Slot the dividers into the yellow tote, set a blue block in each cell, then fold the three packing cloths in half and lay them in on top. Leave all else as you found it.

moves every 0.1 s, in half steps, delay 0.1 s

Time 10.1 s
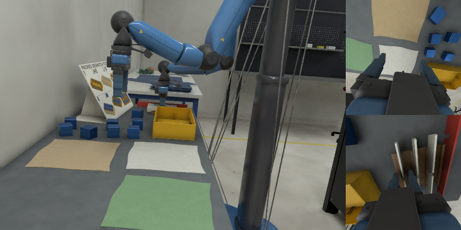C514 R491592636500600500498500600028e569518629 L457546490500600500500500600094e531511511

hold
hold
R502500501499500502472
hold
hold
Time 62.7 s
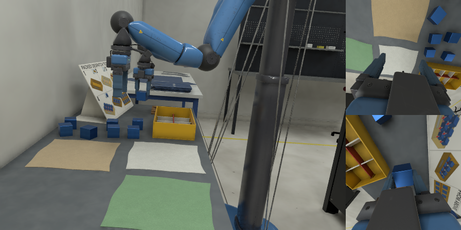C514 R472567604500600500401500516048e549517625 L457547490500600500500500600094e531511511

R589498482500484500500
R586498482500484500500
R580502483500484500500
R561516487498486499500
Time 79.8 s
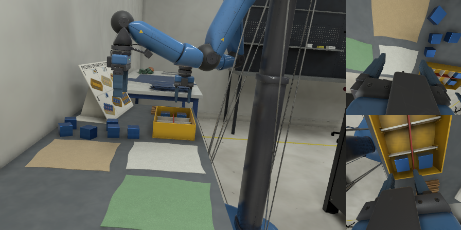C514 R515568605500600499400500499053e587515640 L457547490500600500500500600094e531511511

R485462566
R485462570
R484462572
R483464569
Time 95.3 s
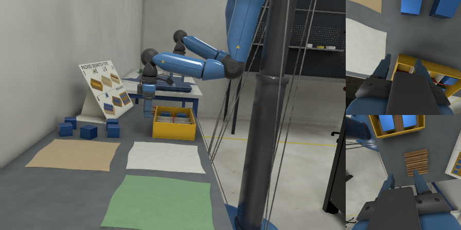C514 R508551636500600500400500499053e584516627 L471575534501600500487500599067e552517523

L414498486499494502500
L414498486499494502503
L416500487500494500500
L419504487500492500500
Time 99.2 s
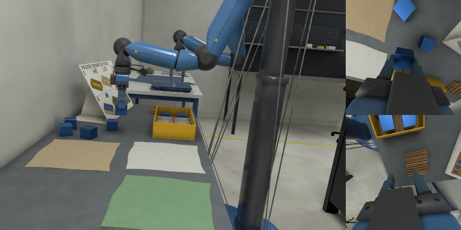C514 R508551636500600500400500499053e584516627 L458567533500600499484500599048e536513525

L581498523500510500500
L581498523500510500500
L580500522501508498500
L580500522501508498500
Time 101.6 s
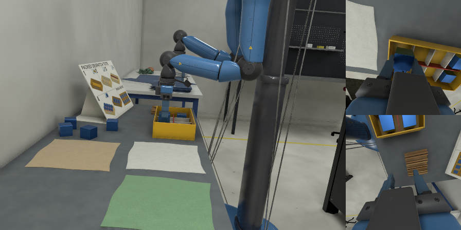C514 R508551636500600500400500499053e584516627 L496577544500600501499499600048e572518519

L500510500
L499508502499500502500
L502508501
L502510501
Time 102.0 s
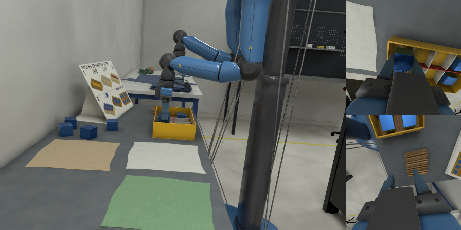C514 R508551636500600500400500499053e584516627 L496579544499600500499500600048e572518519

L500510500
L500508500
L500508500
L500508500
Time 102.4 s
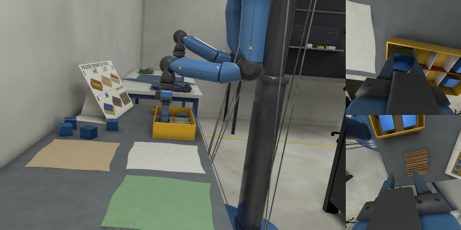C514 R508551636500600500400500499053e584516627 L496582544499600500499500600048e572518519

L500508500
L500508500
L500510500
L502510501
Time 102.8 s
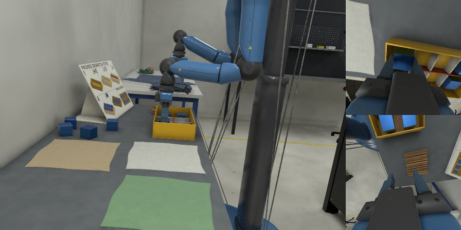C514 R508551636500600500400500499053e584516627 L496585544499600500499500600048e572518519

L502508501
L500508500
L500510500
L500510500
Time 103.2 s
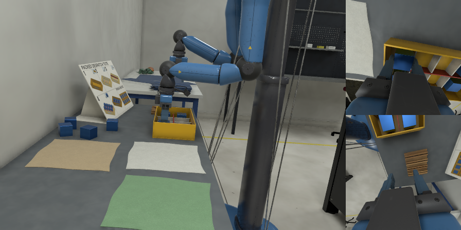C514 R508551636500600500400500499053e584516627 L496587544499600500499500600048e572518519

L500508500
L500506500
L500506500
L500504500
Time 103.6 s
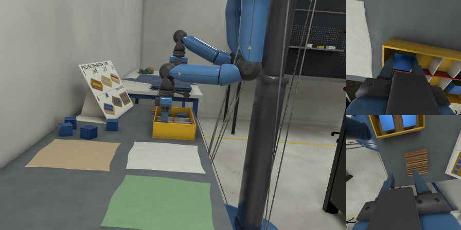C514 R508551636500600500400500499053e584516627 L496589544499600500499500600048e572518519

hold
hold
L500496500500500500510
L500498500500500500505
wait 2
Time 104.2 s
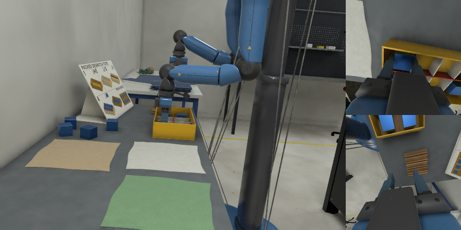C514 R508551636500600500400500499053e584516627 L496589544499600500499500600053e571518519

hold
hold
L502492501
L500478500
L500458500
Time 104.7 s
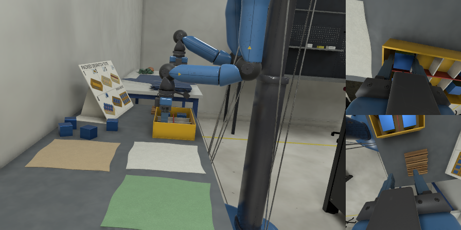C514 R508551636500600500400500499053e584516627 L496588544499600500499500600053e572518519

L497444500500500500503
L483446503
L462456505498498499508
L437476509500496497500
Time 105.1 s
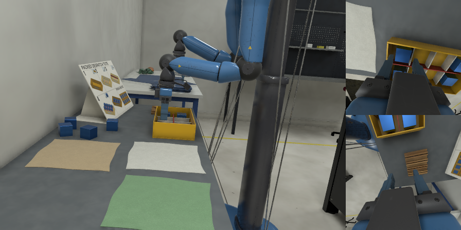C514 R509551636500600500400500499053e584516627 L493577544499600500499500600060e568518520

L420492512500494497504
L412500514500494500500
L412500514500494500500
L413498512
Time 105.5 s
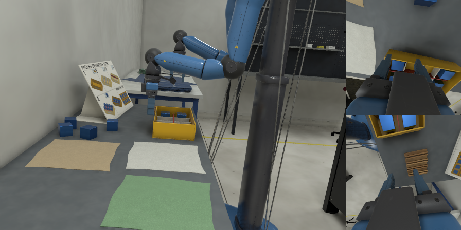C514 R508551636500600500400500499053e584516627 L473575548501600500494500600065e550517526

L414498510500496500503
L413498509500496500500
L413498509499496502500
L414500510499496502500
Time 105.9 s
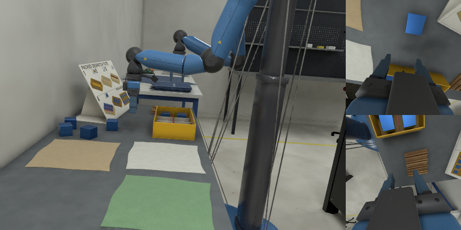C514 R508551636500600500400500499053e584516627 L456575549501600500492500600068e531511530

L417504510502496501500
L435522508502496501500
L460544504499498502503
L484558501
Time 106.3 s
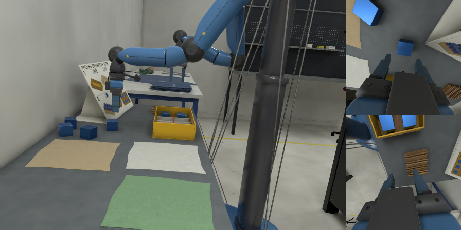C514 R508551636500600500400500499053e584516627 L441579551501600500489500599068e515502533

L497560500
L502546501
L500528500
L500512500
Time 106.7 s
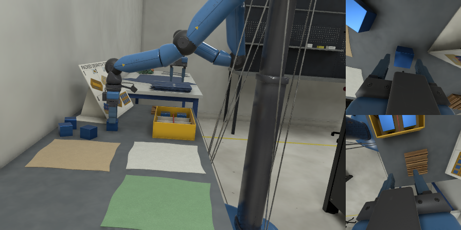C514 R508551636500600500400500499053e584516627 L439590552500600499489501599071e510498535

hold
hold
hold
L500500500500500500460
L500500500500500500460
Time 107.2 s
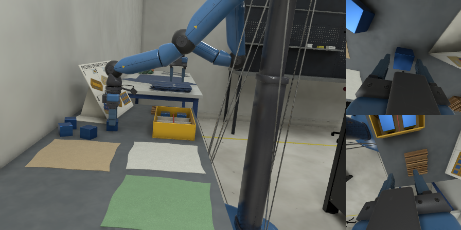C514 R508551636500600500400500499053e584516627 L439591551500600499489501599071e510498535

L500500500500500500460
hold
L500498500500500500460
L500498500500500500460
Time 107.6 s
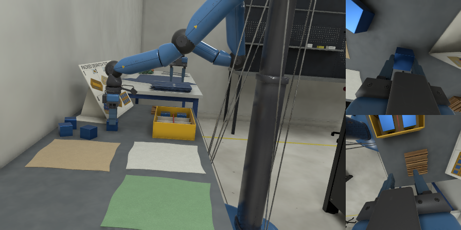C514 R508551636500600500400500499053e584516627 L439591551500600499489501599048e510498535

L500498500500500500490
L500498500500500500490
L500498500500500500490
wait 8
L500496500
hold
hold
hold
L500490500
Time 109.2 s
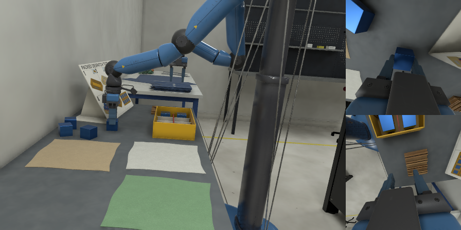C514 R508551636500600500400500499053e584516627 L439591551500600499489501599048e510498535

L500476500
L503458500
L502438501
L502424501
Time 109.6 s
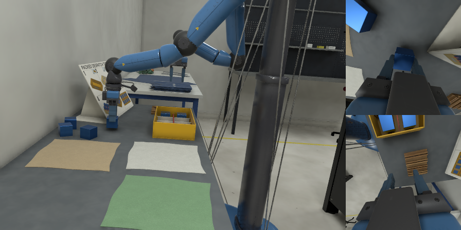C514 R508551636500600500400500499053e584516627 L439584551500600499489501599048e514502534

L503418500
L518432506
L535450513
L557474520500502500500
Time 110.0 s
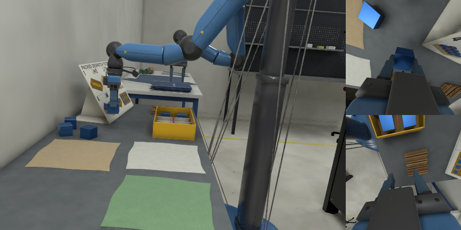C514 R508551636500600500400500499053e584516627 L443568553500600499489501599048e521506533

L572490526500504500500
L581498531
L581500531501502498500
L581500528501504498500
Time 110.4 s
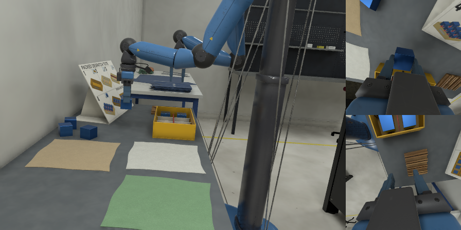C514 R508551636500600500400500499053e584516627 L460567559500600500491500600048e535513532

L580500529
L580500529500502500500
L580498529500504500500
L582498529
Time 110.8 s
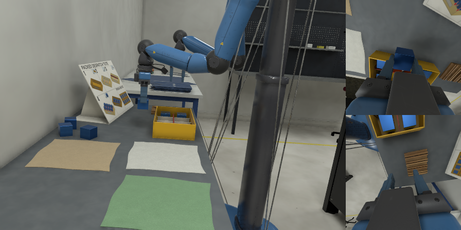C514 R508551636500600500400500499053e584516627 L478567565500600500494500600048e549516530

L581498531501502498500
L580498529501504498500
L578498528
L580500529500502500500
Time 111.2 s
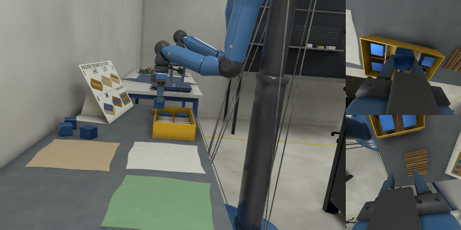C514 R508551636500600500400500499053e584516627 L495567572500600500496500600048e560518525

L580500529502502501500
L580498529503504500500
L578500528501504498500
L558514522
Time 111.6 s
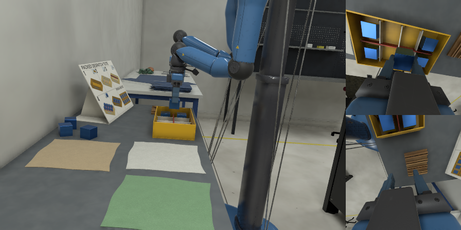C514 R508551636500600500400500499053e584516627 L511567577500600500498500600048e567518520

L537526514
L515526506
L504520501
L500510500
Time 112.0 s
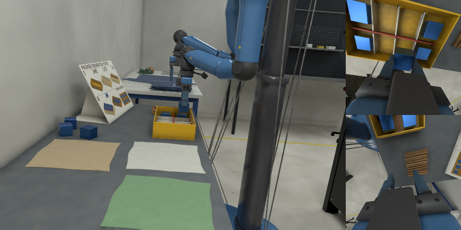C514 R508551636500600500400500499053e584516627 L518572580500600500499500600048e568518518

hold
hold
hold
L500500500
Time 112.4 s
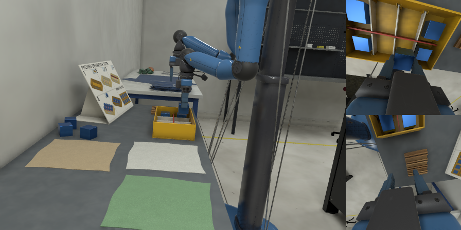C514 R508551636500600500400500499053e584516627 L518573580500600500499500600048e568518518

L500504500
L500508500
L500510500
L500510500
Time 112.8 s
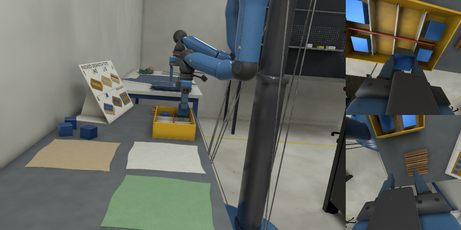C514 R508551636500600500400500499053e584516627 L518575580500600500499500600048e568518518

L500508500
L500508500
L500510500
L500510500
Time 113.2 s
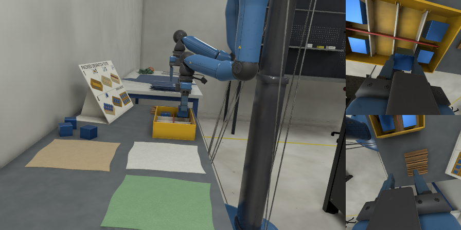C514 R508551636500600500400500499053e584516627 L518578580500600500499500600048e568518518

L500508500
L500508500499502502500
L500508500
L502510501500500500500
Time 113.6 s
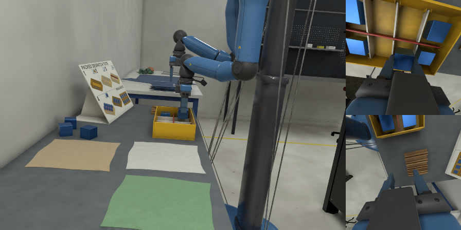C514 R508551636500600500400500499053e584516627 L517580580500600500500500600048e568518518

L500510500
L500508500
L500508500
L500510500
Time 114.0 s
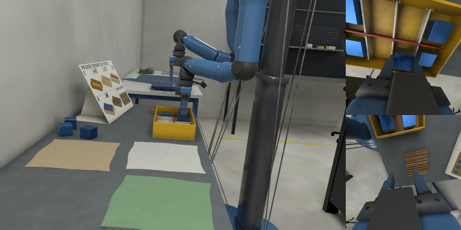C514 R508551636500600500400500499053e584516627 L518583580500600500499500600048e568518518

L500508500
L500508500
L500510500
L500510500
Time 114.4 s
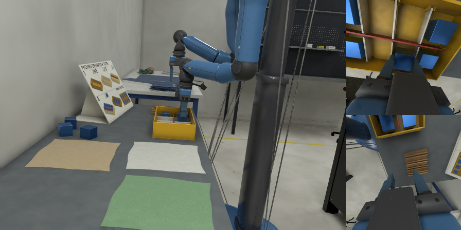C514 R508551636500600500400500499053e584516627 L517585580500600500499500600048e568518518

L500508500
L502508501
L502508501
L500508500
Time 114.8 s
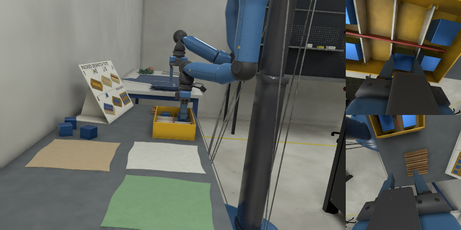C514 R508551636500600500400500499053e584516627 L518587580500600500499500600048e567518518

L500508500
L500508500
L500506500
hold
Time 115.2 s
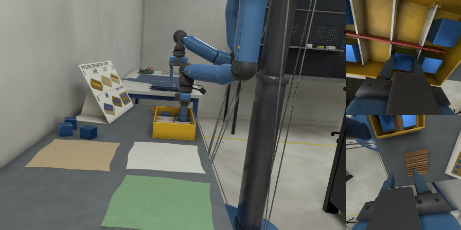C514 R508551636500600500400500499053e584516627 L518589580500600500499500600048e567518519

hold
L500498500500500500510
L500500500500500500505
hold
hold
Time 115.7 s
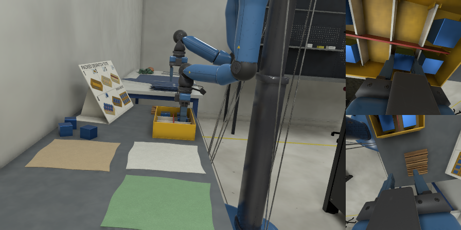C514 R508551636500600500400500499053e584516627 L517589580500600500499500600057e567518519

hold
hold
hold
hold
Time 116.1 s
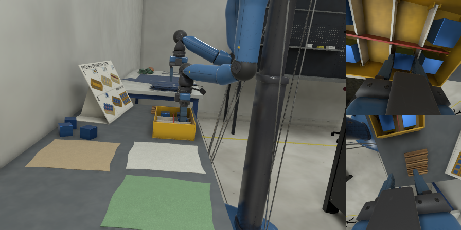C514 R508551636500600500400500499053e584516627 L517590580500600500499500600053e567518519

L501490498
L501478498
L500460500
L498444499
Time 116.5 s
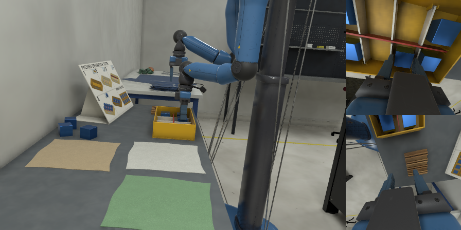C514 R508551636500600500400500499053e584516627 L517583580500600500499500600053e568518518

L486442492499502502500
L469454481499504502503
L450472467500506503500
L434490458501508506506
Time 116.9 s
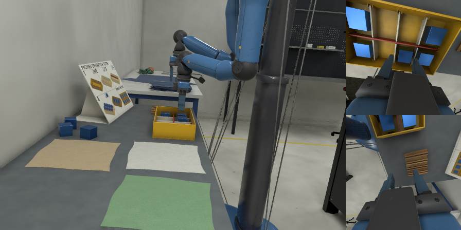C514 R508551636500600500400500499053e584516627 L511575576498600500502500600055e568518519

L426496452500510507500
L426498452500510507500
L426498452500510507500
L426498452500510507504
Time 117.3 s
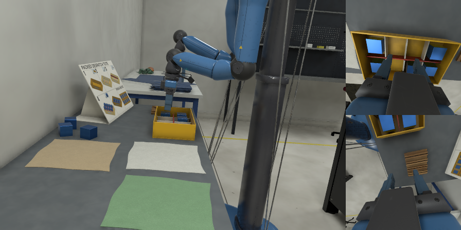C514 R508551636500600500400500499053e584516627 L495574566494600501510499600059e566518521

L425498454500510507500
L426498455498510506500
L427496454500510507500
L427498454500510507503
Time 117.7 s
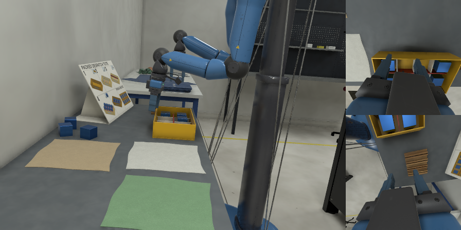C514 R508551636500600500400500499053e584516627 L477574554489599503518499598066e559518524

L425498454500508507500
L425498454501508506500
L426500455501508506500
L426502455501508506500
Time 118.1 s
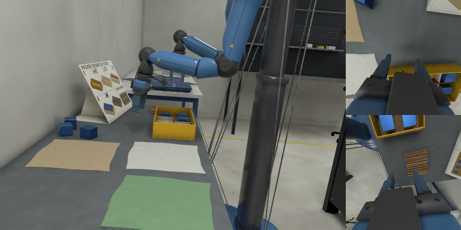C514 R508551636500600500400500499053e584516627 L460574544485599504525499597066e549517525

L428502456501508506500
L426500455500510507503
L426500455500510507500
L428500456501508506500
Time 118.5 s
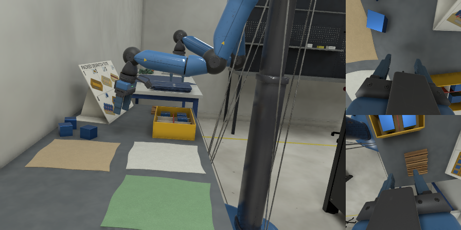C514 R508551636500600500400500499053e584516627 L446574535482598506531500595066e536514524

L428500456501508506500
L426500455501508506504
L426500455503508507500
L430504458503508507500
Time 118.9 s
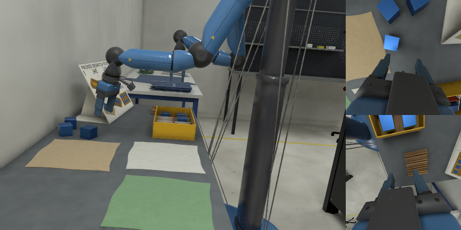C514 R508551636500600500400500499053e584516627 L430575526478597509537500593070e522507521

L447522467501506506500
L466542479500504503500
L484556491
L496556499
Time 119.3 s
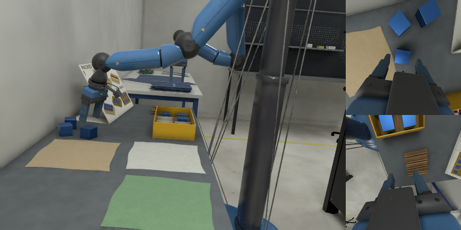C514 R508551636500600500400500499053e584516627 L421585520477597511540500592070e510500518

L502544501
L500526500
L501512498
hold
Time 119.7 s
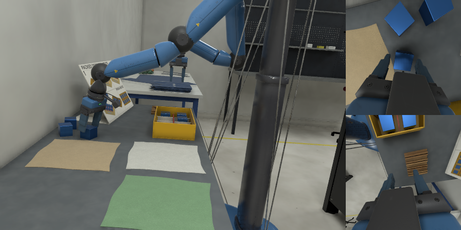C514 R508551636500600500400500499053e584516627 L421590520476597510540500592070e506497518

hold
L502500501
hold
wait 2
L502502501
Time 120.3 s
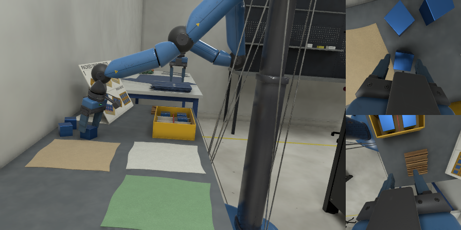C514 R508551636500600500400500499053e584516627 L421590521476597510540500592070e506497518

hold
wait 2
L500498500500500500460
L500498500500500500460
L500500500500500500460
